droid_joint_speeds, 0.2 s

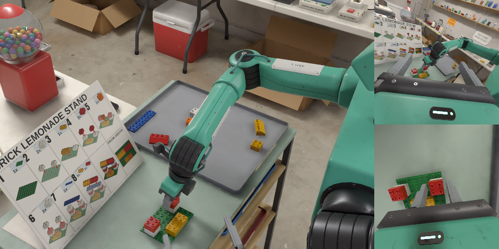R joints 82 7 -96 98 -113 86 99, 526 86 46, 24 -2 -97, -10 -99 -1, 44. L joints -23 37 64 144 -57 67 -16, 326 342 328, 63 -77 -7, -75 -63 21, 110. Torso joints 585. Camera 118 803 1029, 34 -68 -65, -89 -46 1

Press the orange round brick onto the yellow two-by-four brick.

[0.13, 0.08, 0.12, 0.09, 0.14, 0.11, -0.04, 0.60, 0.00, 0.00, 0.00, 0.00, 0.00, 0.00, 0.00, 0.00, 0.000]
